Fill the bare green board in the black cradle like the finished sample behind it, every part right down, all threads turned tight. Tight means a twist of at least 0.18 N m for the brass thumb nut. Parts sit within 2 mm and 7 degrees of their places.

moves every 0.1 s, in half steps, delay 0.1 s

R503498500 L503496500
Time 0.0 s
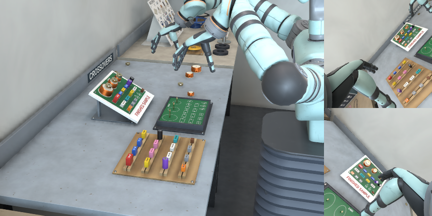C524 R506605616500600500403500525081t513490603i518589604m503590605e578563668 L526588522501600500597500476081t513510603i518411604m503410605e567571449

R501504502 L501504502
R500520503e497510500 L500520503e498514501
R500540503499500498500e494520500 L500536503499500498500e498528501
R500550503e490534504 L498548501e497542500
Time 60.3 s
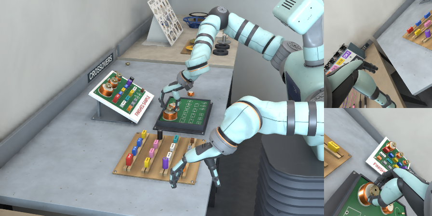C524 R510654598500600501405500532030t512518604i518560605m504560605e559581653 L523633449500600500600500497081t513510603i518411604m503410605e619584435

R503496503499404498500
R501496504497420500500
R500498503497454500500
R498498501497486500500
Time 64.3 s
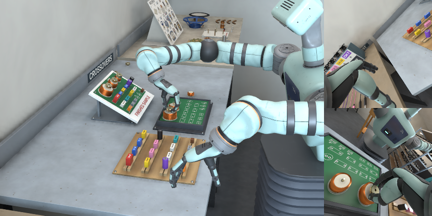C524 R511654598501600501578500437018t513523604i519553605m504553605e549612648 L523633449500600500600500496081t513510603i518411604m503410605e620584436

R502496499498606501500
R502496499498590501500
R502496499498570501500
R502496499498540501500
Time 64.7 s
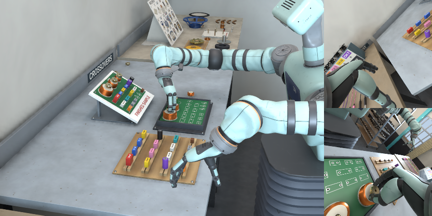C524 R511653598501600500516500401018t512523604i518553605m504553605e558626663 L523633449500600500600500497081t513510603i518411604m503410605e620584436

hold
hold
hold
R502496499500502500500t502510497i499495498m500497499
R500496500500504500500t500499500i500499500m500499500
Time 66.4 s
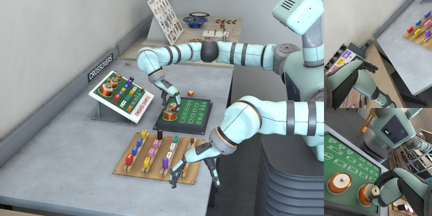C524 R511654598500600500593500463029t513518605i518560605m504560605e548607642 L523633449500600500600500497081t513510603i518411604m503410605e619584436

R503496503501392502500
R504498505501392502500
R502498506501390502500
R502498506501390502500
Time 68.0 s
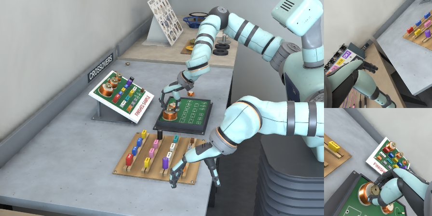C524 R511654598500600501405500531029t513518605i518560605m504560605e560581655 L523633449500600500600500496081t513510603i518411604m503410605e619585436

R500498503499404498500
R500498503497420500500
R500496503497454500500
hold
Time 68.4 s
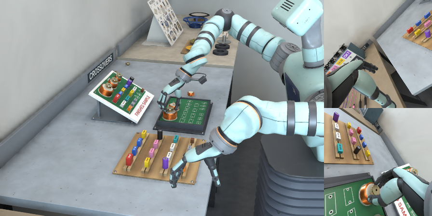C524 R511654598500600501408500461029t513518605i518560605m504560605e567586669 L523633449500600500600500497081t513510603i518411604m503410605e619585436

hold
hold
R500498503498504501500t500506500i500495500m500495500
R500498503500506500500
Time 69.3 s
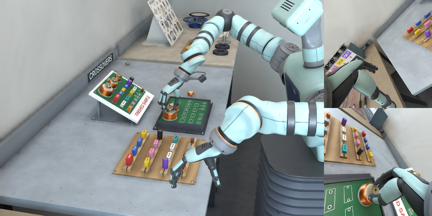C524 R510654598500600500410500457021t513521604i518556606m503554606e567586669 L523633449500600500600500497081t513510603i518411604m503410605e619585436

Rt501515496i500491497m500498498
Rt501510498i500494499m500498499
R501498502498504501500t501511497i499494498m500497499
R501498502498528501500t501512497i499493498m500496499
R501498502500554500500t501513496i499492497
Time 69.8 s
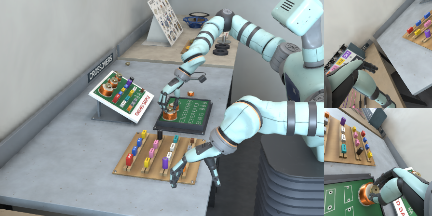C524 R510654598500600500408500461019t513523604i518555605m503554605e567586669 L523633449500600500600500497081t513510603i518411604m503410605e619585436

R501498502502580499500
R500496503500600500500t501514496i500491497
R500496503500606500500t502515495i500490497m500495498
R503498503501608502500t502518495i499489497
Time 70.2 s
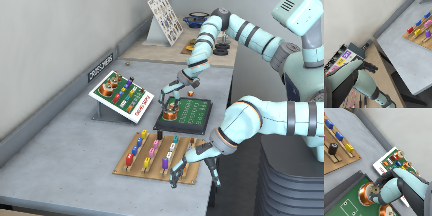C524 R510654598501600499403501523018t512523604i518555605m503554605e562583660 L523633449500600500600500497081t513510603i518411604m503410605e619585436

R503496503501608502500t502519494m501495498
R503496503502608499500
R503498503502608499500
R503496503501608502500
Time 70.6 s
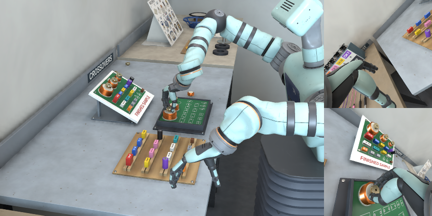C524 R510654598500600500451501587018t512524604i517555605m504554605e554581642 L523633449500600500600500497081t513510603i518411604m503410605e619585436

R505496503500608500500
R505498503500606500500
R504498502500606500500
R504496502500606500500
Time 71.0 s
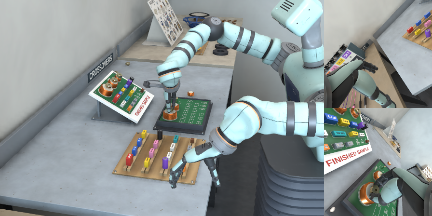C524 R510654599500600500531500595018t512524604i517555605m504554605e550586629 L523633449500600500600500497081t513510603i518411604m503410605e619585436

R504496502500606500500
R504498502500606500500
R504498502500606500500e490556525
R506496500500606500500
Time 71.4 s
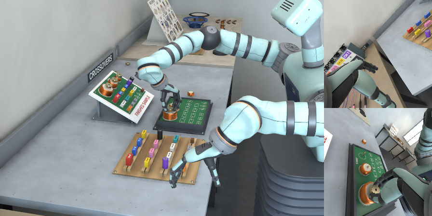C524 R510654598500600500594500533018t513524604i518555605m504554605e547597630 L523633449500600500600500496081t513510603i518411604m503410605e620585436

R506498500500606500500
R506498500500608500500
R506498500500608500500
R506498500498608501500
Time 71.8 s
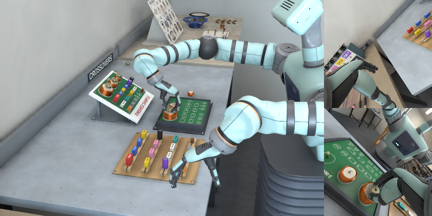C524 R510654598500600501593500463018t513524604i517555605m504554605e547607641 L523633449500600500600500496081t513510603i518411604m503410605e620584436

R504496499498608501500
R503496500498604501500
R502496499498590501500e536560553
R502496499498570501500
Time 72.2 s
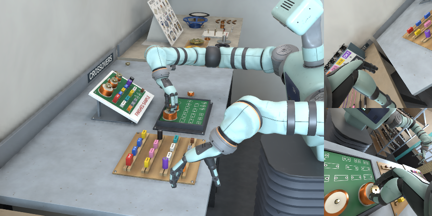C524 R511654598500600500540500408018t512524604i517555605m504554605e555622659 L523633449500600500600500497081t513510603i518411604m503410605e620584436

R502496499500540500500
hold
hold
hold
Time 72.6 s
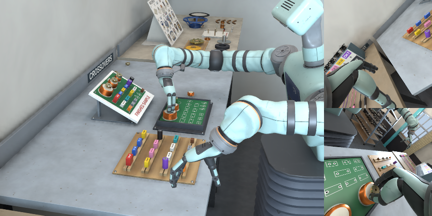C524 R511654598500600500515500401018t512524604i517555605m504554605e559628664 L523633449500600500600500496081t513510603i518411604m503410605e619585436

R503496500498502501500t502514496i500491497m500496498
R503496500498504501500t501505499i500497499m500498499
Rt500499500i500501500m500501500
Rt500499500i499502500
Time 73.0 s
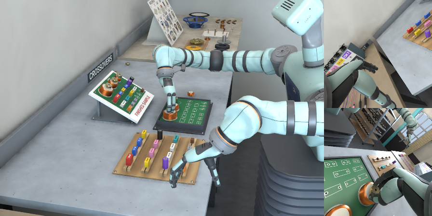C524 R511654598500600500513500401020t512522605i518555605m504554605e560628665 L523633449500600500600500496081t513510603i518411604m503410605e619585436

Rt500498500i499502500m500502500
R503498500500496500500t500498500i500502500m500503500
R503498500500472500500t500497500i500503500m500504500
R503498500500444500500t500497500
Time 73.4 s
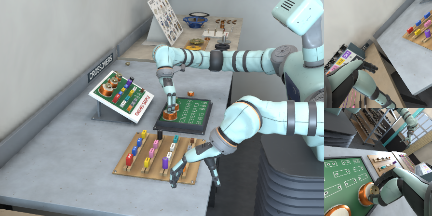C524 R511654598500600500517500402024t512520605i517557605m504557605e559628665 L523633449500600500600500497081t513510603i518411604m503410605e619585436

R503498500500418500500
R503496500500400500500t500499500m500501500
R504496502501394502500m500501500
R504496502501392502500
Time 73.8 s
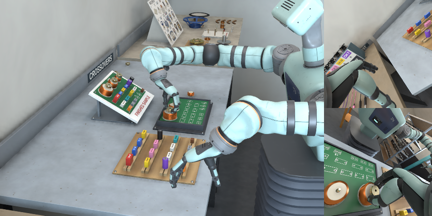C524 R511654598500600500574500432029t513518605i517560605m504559605e552618654 L523633449500600500600500497081t513510603i518411604m503410605e619585436

R503496503500390500500
R503496503500392500500
R503496503501392502500
R503496503501390502500
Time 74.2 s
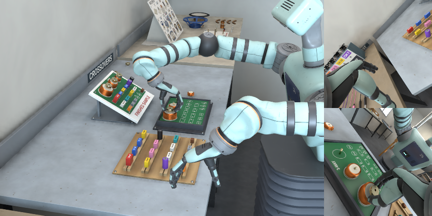C524 R511654598500600499600500507029t512518605i517560605m504560605e547603636 L523633449500600500600500497081t513510603i518411604m503410605e619585436

R505496503501390502500
R504498505501390502500
R503498503500392500500
R501498502500392500500e509470508
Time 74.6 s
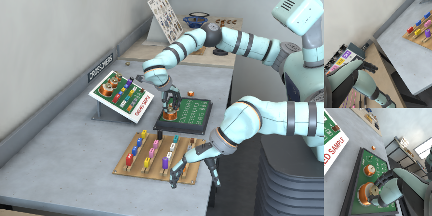C524 R511654598500600500553500585029t512518605i517560605m504560605e549589627 L523633449500600500600500496081t513510603i518411604m503410605e619585436

R501496502500392500500
R501496502500392500500
R503498503500394500500
R501496502498394501500e517486559
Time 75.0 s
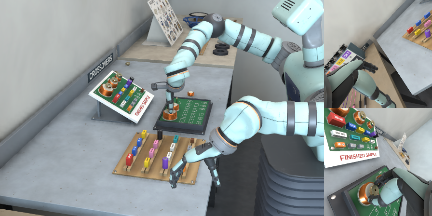C524 R511654599500600500474500596029t512518605i517560605m504560605e552582635 L523633449500600500600500496081t513510603i518411604m503410605e619584436

R501496502498394501500
R501498502500396500500
R501498502500412500500
R501498502499432498500
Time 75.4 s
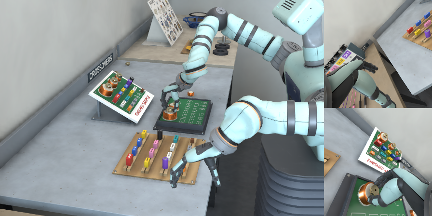C524 R510654598500600501414499551029t512518605i517560605m504560605e558580650 L523633449500600500600500497081t513510603i518411604m503410605e619584436

R503498500497462500500
R501496502498488501500
hold
hold
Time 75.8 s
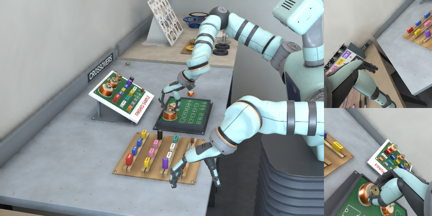C524 R510654598500600500406500535029t512518605i517560605m504560605e559581654 L523633449500600500600500497081t513510603i518411604m503410605e619584436

R503498503499504498500t500504500i500497500m500497500
R503498503499506498500t500506500i500495500m500495500
R501498502
Rt500505500i500495500m500495500
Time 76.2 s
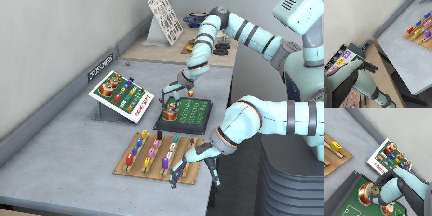C524 R510654598501600500407501538022t512522605i517556605m504556605e559581654 L523633449500600500600500496081t513510603i518411604m503410605e619584436

Rt501500500i501500500m500495500
Rm500495500
R501498502t501506499i500496499m500499500
Rt501514496i499491497m500498498
Ri499491498
R501496502501508502500t501512497i500494498
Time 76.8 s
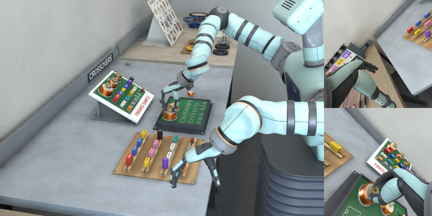C524 R510654598501600500407501538019t512523605i518555605m504554605e559581654 L523633449500600500600500497081t513510603i518411604m503410605e619584436

R501496502500544500500t501512497i500493498m500497499
R501496502500582500500t502514496i500491497m500496498
R501496502500598500500t502515495i499490497m500495498
R501496502501598502500t502517495i499489497
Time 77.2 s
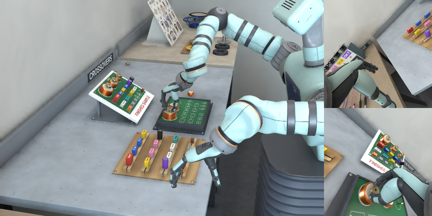C524 R510654598501600500424501565019t512523604i518555605m504554605e556580646 L523633449500600500600500497081t513510603i518411604m503410605e619584436

R503496503501590502500t503518494i499488497m500494498
R504496502500580500500t503519494i499488496
R504496502500570500500e485522462
R504496502500564500500
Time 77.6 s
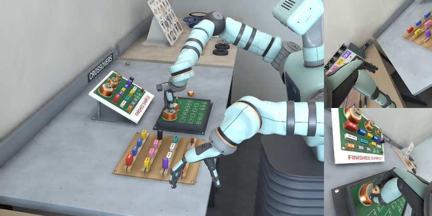C524 R510654598500600500483500598018t511524604i518554605m503554605e552582633 L523633449500600500600500496081t513510603i518411604m503410605e619584436

R504496502500558500500
R504496502500556500500
R504496502500554500500
R504496502500548500500
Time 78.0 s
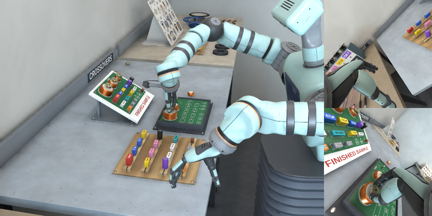C524 R510654598500600500528500596018t511524604i518555605m503554605e550586628 L523633449500600500600500497081t513510603i518411604m503410605e620584436

R504496502501530502500t503517495
Rt503515496i499490497m501495498
Rt503517495i499489497m501494498
Rt504519494i499488496
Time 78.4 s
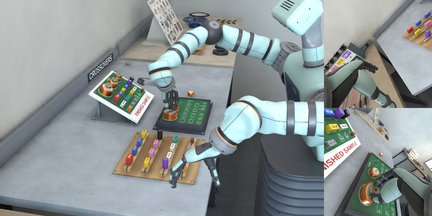C524 R510654598500600500550500586018t512524604i518554605m503554605e549588626 L523633449500600500600500497081t513510603i518411604m503410605e620584436

Rt503515496i499490497m500495498
R504496502500502500500t501505499i500497499m500498499
R503496503500506500500t500499500i500501500m500501500
Rt500499500i500501500m500502500
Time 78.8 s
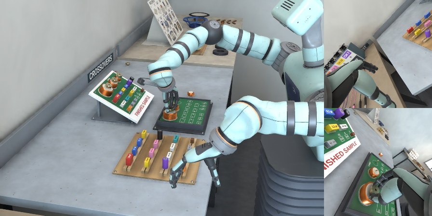C524 R510654598500600501551500586018t512523605i518555605m504554605e549588626 L523633449500600500600500497081t513510603i518411604m503410605e620584436

Rt500498500i500502500m500502500
Rt500498500i500502500m500503500
R503498503498496501500t500496500i500504500m500504500
R503498503500476500500i500503500
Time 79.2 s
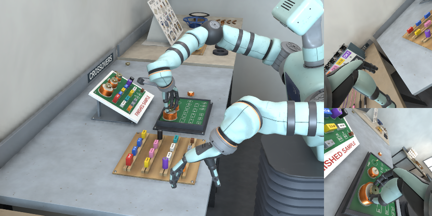C524 R510654598500600500552500585024t512521605i519557605m504557605e549588627 L523633449500600500600500497081t513510603i518411604m503410605e619584436

R503498503500454500500t500498500
R503496503500442500500t501499500i499501500e506488516
R504496502500444500500t501500500
R503498503500468500500
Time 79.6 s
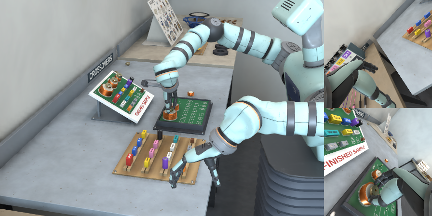C524 R510654599500600500525500597029t512518605i519560605m504560605e550586629 L523633449500600500600500496081t513510603i518411604m503410605e619584436

R503498503500490500500
hold
hold
R501496502500504500500t500504500i500497500m500497500
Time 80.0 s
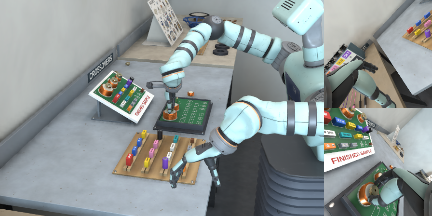C524 R510654599500600501510499599029t513518605i518560605m504560605e550585630 L523633449500600500600500497081t513510603i518411604m503410605e619584436

R501496502500506500500t500506500i500494500m500495500
hold
Rt500501500i500494500m500495500
Rm500495500
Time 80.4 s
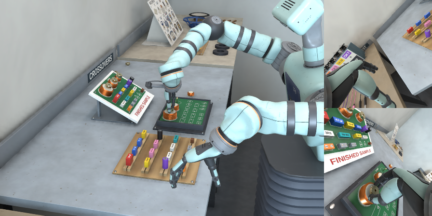C524 R510654599500600501513499599022t512521605i518556606m504555605e550585630 L523633449500600500600500497081t513510603i518411604m503410605e619584436

Ri500499500m500495500
Rt501509498i500495498m500499499
Rt502521494i499488496m500497498
R501498502t503525492i499486495m500495497
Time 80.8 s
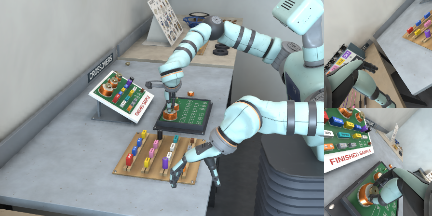C524 R510654599500600501513499599021t512520605i518554606m504553606e550585630 L523633449500600500600500496081t513510603i518411604m503410605e619584436

Rt502523492
Rt503522493i500485495m500494498
R503498503498502501500
R503498503498514501500
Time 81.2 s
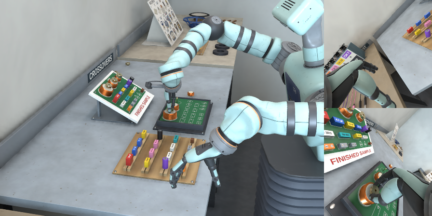C524 R510654599500600501513499599018t512523604i518554605m503553605e550585630 L523633449500600500600500497081t513510603i518411604m503410605e619584436

R503498503499526498500
R503498503500530500500t504523492m501494497
R501498502500528500500
R503498503500526500500t506522493
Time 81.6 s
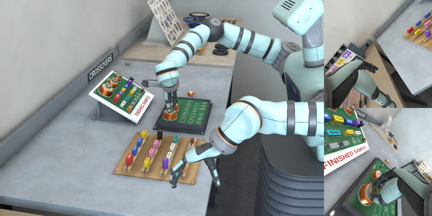C524 R510654599500600500531500595017t510523604i519553605m503553605e550586629 L523633449500600500600500497081t513510603i518411604m503410605e619584436

R503498503500524500500
R504498502500522500500
R504498502500520500500t506524491i497485494m500492497
R504498502500518500500t506526490i497484494
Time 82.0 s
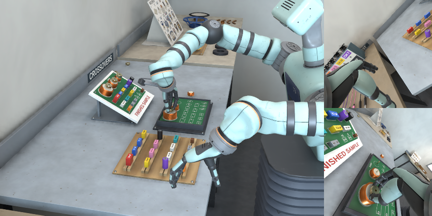C524 R510654599500600500547500588017t511523605i520552605m504553605e549588627 L523633449500600500600500496081t513510603i518411604m503410605e619584436

R504498502500518500500t506527489i498483493m500491497
R504498502498520501500t506530487i499481492m500491496
R504498502498518501500
R504498502500518500500t505529488
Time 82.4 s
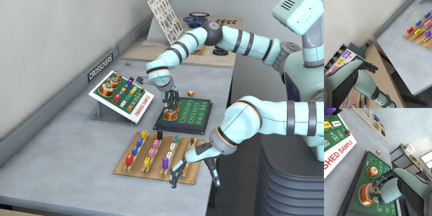C524 R510654599500600500561500580016t512524604i520552605m503553605e548590627 L523633449500600500600500497081t513510603i518411604m503410605e619584436

R504498502500518500500
hold
hold
R504498502500508500500
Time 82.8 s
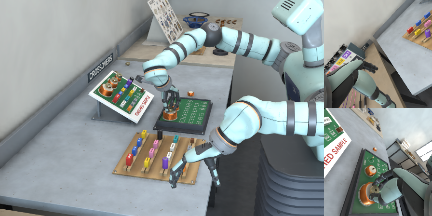C524 R510654599500600500567500574016t512524604i521552605m503553604e548590627 L523633449500600500600500496081t513510603i518411604m503410605e620584436

R504498502500516500500
R504498502500518500500
R504498502500518500500
R504498502500518500500t508529487i496481491
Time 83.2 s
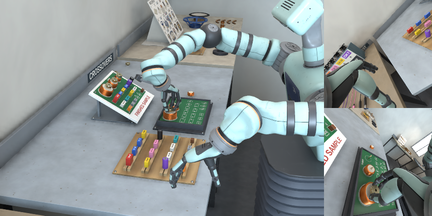C524 R510654599500600500574500567016t511524604i521552605m503553604e548591626 L523633449500600500600500497081t513510603i518411604m503410605e620584436

R504498502500516500500
R504498502500510500500
hold
hold
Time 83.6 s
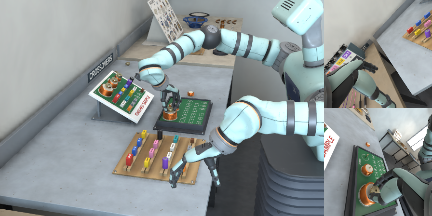C524 R510654599500600501580499559016t514524604i517553605m502553604e547593627 L523633449500600500600500496081t513510603i518411604m503410605e620584436

R504498502498508501500
R504498502498516501500t504529488i500480492
R504498502500518500500
R504498502500518500500
